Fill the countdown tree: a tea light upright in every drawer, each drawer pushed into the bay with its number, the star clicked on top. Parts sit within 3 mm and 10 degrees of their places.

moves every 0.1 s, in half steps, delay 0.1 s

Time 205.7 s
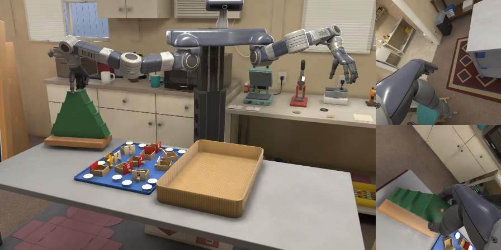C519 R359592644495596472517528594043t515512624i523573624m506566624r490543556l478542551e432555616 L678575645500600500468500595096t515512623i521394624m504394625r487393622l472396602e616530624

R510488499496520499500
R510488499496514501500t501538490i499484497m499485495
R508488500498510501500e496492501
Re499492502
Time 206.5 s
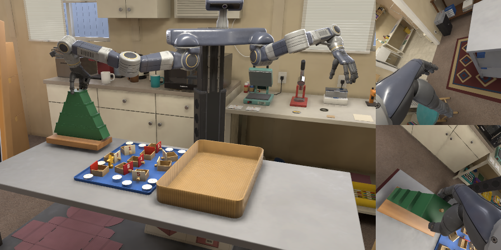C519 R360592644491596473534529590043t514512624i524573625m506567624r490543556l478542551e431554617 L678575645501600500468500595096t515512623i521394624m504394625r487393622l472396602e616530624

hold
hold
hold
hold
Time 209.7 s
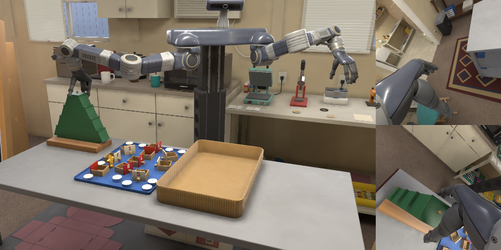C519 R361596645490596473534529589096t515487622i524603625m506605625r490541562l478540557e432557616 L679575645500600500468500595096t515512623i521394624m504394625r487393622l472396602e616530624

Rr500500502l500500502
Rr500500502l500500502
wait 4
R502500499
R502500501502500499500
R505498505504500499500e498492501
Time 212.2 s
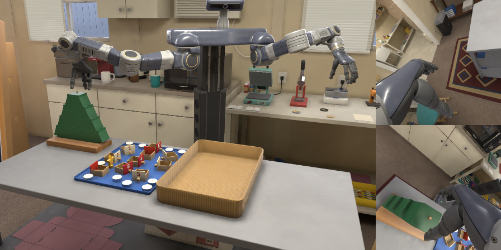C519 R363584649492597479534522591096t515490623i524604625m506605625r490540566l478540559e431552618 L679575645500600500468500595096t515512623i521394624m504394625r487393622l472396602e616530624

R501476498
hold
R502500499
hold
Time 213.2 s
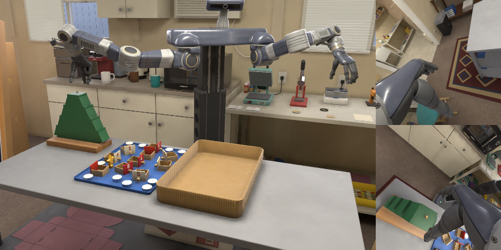C519 R362579649492597479534523591096t515489623i524604625m506605625r490540566l478540559e430548619 L679575645500600500468500595096t515512623i521394624m504394625r487393622l472396602e616530624

hold
Ri499501500m500499500
Ri497501500m499484499
Rt500499500i494501500m499454485
Ri493501499m500446465
Rm501459454
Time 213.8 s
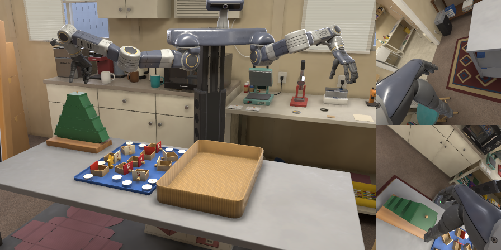C519 R362579649492597479534523591085t515488623i520605624m505572618r490540566l478540559e430549619 L679575645500600500468500595096t515512623i521394624m504394625r487393622l472396602e616530624

Ri497501499m502483465
Ri499502499
Rm500499494
hold
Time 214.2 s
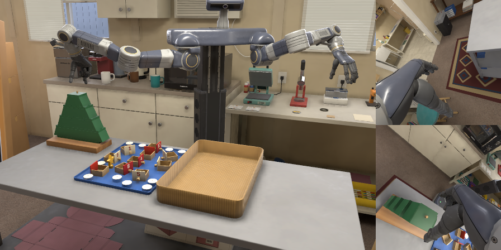C519 R362579649492597479534523591070t515488623i516602625m506544576r490540566l478540559e430549619 L679575645500600500468500595096t515512623i521394624m504394625r487393622l472396602e616530624

hold
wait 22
R516504521500490506500t500508501i499496500e513512478
R530508546499480513500t500516501i499488500e526526458
R540508558500474516500t500515501i500489500
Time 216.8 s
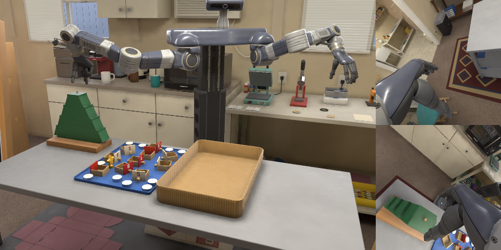C519 R364580652490597478529524593064t515492624i515599626m506544574r490540566l478540559e432550617 L678575645500600500468500595096t515512623i521394624m504394625r487393622l472396602e616530624

R542508566501470520500t500512500
R543510571501468520500i500498499
R543512571501468520500t500505500i500495500
R541516564501470520500t500504500i500496500
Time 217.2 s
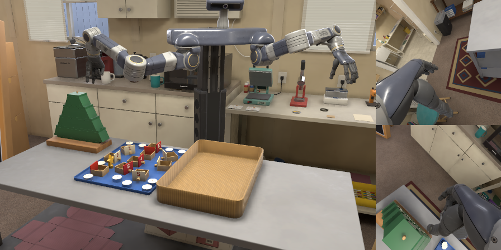C519 R373581667481595474503527596044t515507624i515589625m506544574r490540566l478540559e438557609 L679575645500600500468500595096t515512623i521394624m504394625r487393622l472396602e616530624

R539520554501470518500t500511500i500490501m500500498r500501498l501500499e503508497
R534524545501468518500t500503500i500496500m501500500r500500499l501499500e500504500
R530530536501468520500t500498500i500500499m500500501e499508502
R527538524501470520500i500503500r500500501e500512500
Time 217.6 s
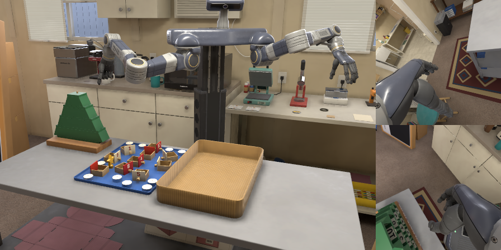C519 R380586679474591468475525593033t515514624i515581626m507544573r490540565l479539559e439560607 L679575645500600500468500595096t515512623i521394624m504394625r487393622l472396602e616530624

R522544513501470520500
R517550502501468518500
R513556493501468518500
R508562481501470520500
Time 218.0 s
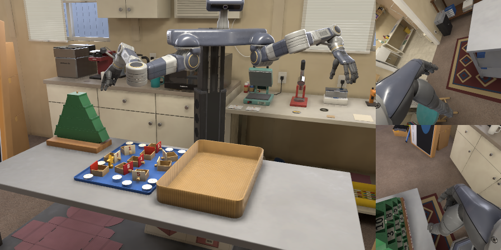C519 R384596681469587461450520584039t515509624i515584626m506544575r490540566l479539559e440564607 L679575645500600500468500595096t515512623i521394624m504394625r487393622l472396602e616530624

R503566472501470520500
R501570465499468521500
R499570463499468521500
R500564467501472518500
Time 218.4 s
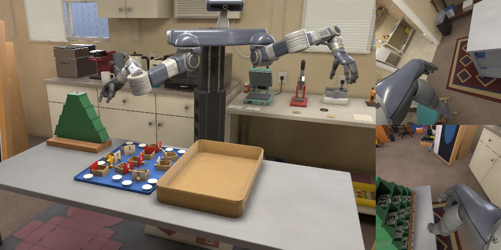C519 R384611675466582453429510570039t515509624i515584626m506544575r490540566l479539559e442574607 L679575645500600500468500595096t515512623i521394624m504394625r487393622l472396602e616530624

R501558471500476516500e511536510
R499550473500480515500e507528513
R500540477499484511500
R501522487500490506500
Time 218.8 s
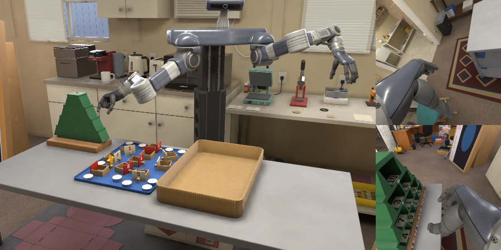C519 R384624668465577447417501555039t515509624i515584626m506544575r490540566l479539559e447584609 L679575645500600500468500595096t515512623i521394624m504394625r487393622l472396602e616530624

R501506496
hold
R501500498
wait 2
R499500498
R499500496
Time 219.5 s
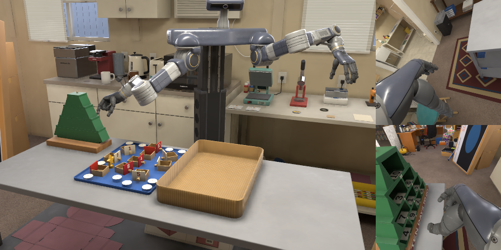C519 R384625668465577446416500554039t515509624i515584626m506544575r490540566l479539559e447585609 L679575645500600500468500595096t515512623i521394624m504394625r487393622l472396602e616530624

hold
hold
hold
R521506478505488503500t500506500i500496500
R542512456507476504500
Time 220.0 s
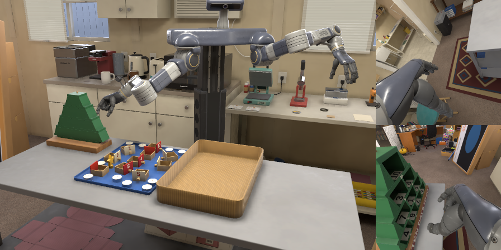C519 R384625668465577446416500554039t515509624i515584626m506544575r490540566l479539559e447585609 L679575645500600500468500595096t515512623i521394624m504394625r487393622l472396602e616530624

R556516444510470506500e543526481
R562516436512468507500t500499500i500500499e552524478
R563516434514466507500t500506499i500493499m500500499r500500499e558524477
R562518434512464507500t500502500i500497500r501500500e559522479
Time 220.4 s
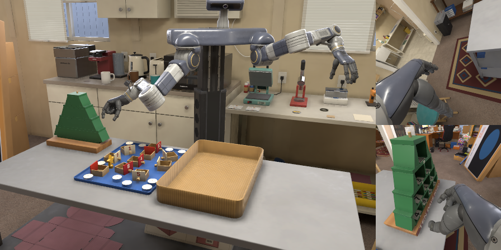C519 R395628656473580446407492535032t515515624i515580626m506544575r490540566l479539559e457590604 L679575645500600500468500595096t515512623i521394624m504394625r487393622l472396602e616530624

R555516432512464505500t501507499i501492499r500500499e559516481
R548516432512466505500t500499500i500501500r500500501e561510480
R543514427512466507500m500500501e563506480
R539512426512466507500e561502482
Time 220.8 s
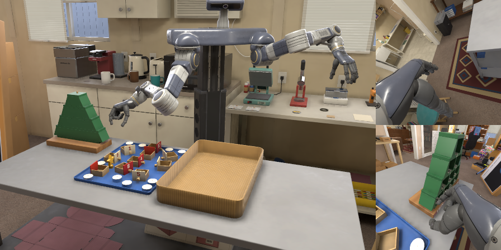C519 R408632641484584448401485508024t515519624i516574625m506544574r490540566l479539559e472593598 L679575645500600500468500595096t515512623i521394624m504394625r487393622l472396602e616530624

R532512425512466505500e561500486
R526512423514466505500e558498491
R521512422514464507500e556498492
R517510421512464507500e548498496
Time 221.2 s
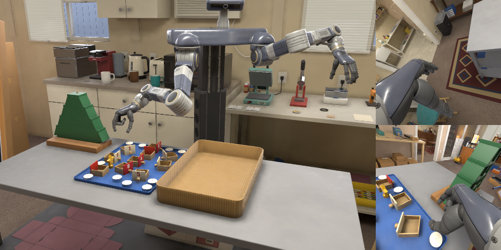C519 R416634625492588454404481480029t515517624i515577625m506544575r490540567l479539559e487593594 L679575645500600500468500595096t515512623i521394624m504394625r487393622l472396602e616530624

R514508418512466505500
R509508417512466507500
R508508417512466507500
R508508419512466507500e526502504
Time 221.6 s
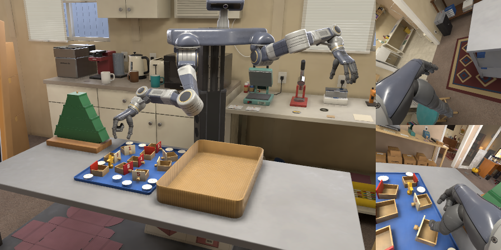C519 R419636607499592462414479453029t515517624i515577625m506544575r490540567l479539559e499592594 L679575645500600500468500595096t515512623i521394624m504394625r487393622l472396602e616530624

R508508419512466507500e519500501
R508508417512466507500e515502502
R508508417512468507500
R509508417512468507500
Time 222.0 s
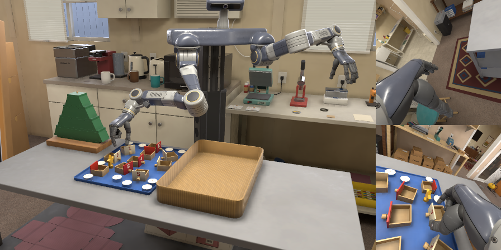C519 R421638590503596471431481430029t515517624i515577625m506544575r490540567l479539559e504593595 L679575645500600500468500595096t515512623i521394624m504394625r487393622l472396602e616530624

R509510417514466507500e499504502
R509510417512466507500e491498498
R508508417512466505500e487498497
R508508417512466507500e483498496
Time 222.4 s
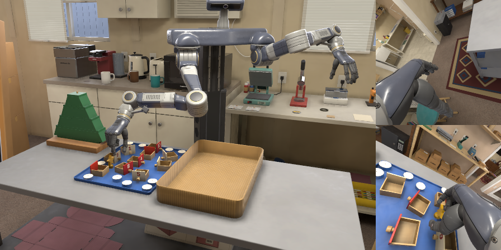C519 R423640572504598482453486413029t515517624i515577625m506544575r490540567l479539559e505593595 L679575645500600500468500595096t515512623i521394624m504394625r487393622l472396602e616530624

R508508419512468507500e480496495
R509508421512468507500e477492491
R508508428510470506500
R506506436507474504500
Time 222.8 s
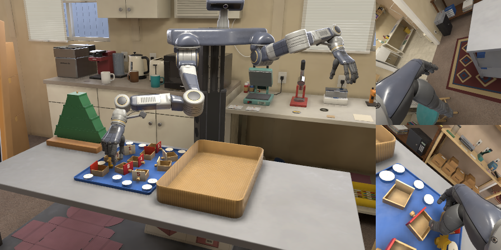C519 R424641555503600494478494403029t515517624i515577625m506544575r490540567l479539559e500592594 L679575645500600500468500595096t515512623i521394624m504394625r487393622l472396602e616530624

R507504447507480504500
R506504459505484505500
R504504476503490503500
hold
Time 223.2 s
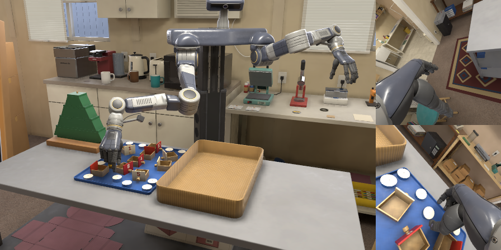C519 R425642543500600500495500400029t515517624i515577625m506544575r490540567l479539559e495591593 L679575645500600500468500595096t515512623i521394624m504394625r487393622l472396602e616530624

hold
hold
hold
hold
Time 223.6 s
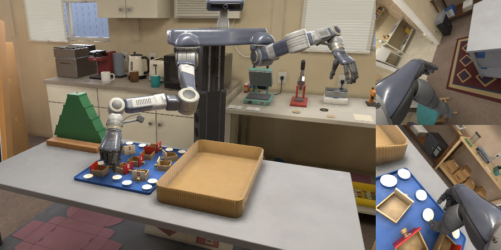C519 R425642542499600500496500400029t515517624i515577625m506544575r490540567l479539559e495590593 L679575645500600500468500595096t515512623i521394624m504394625r487393622l472396602e616530624

R501504498
R502504499
hold
hold
R501502498
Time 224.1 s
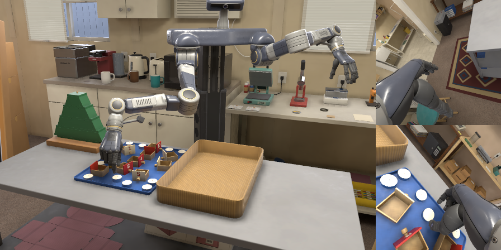C519 R425643542499600500496500400029t515517624i515577625m506544575r490540567l479539559e495591593 L679575645500600500468500595096t515512623i521394624m504394625r487393622l472396602e616530624

hold
R501512498
R499530496
R499542496e493508504
R499540498
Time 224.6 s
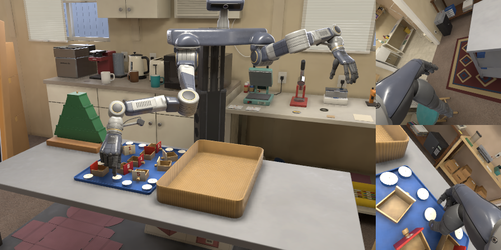C519 R425647542500600500496500400029t515517624i515577625m506544575r490540567l479539559e495592593 L679575645500600500468500595096t515512623i521394624m504394625r487393622l472396602e616530624

R499534498
R502528499
R502518499
R501508498
